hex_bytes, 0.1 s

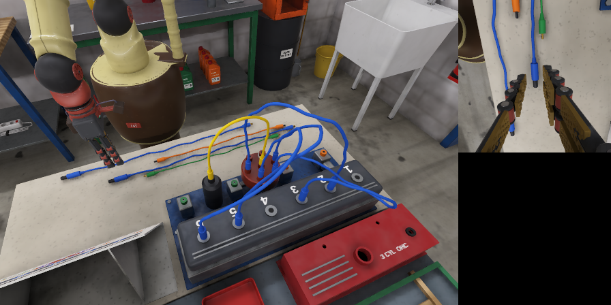R -358 546 458, 2 100 0, 35 -1 -94, 26. Base. Camera 659, -2 76 65, 100 2 0

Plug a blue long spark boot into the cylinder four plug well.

7FD80085E800800800CE0800800800
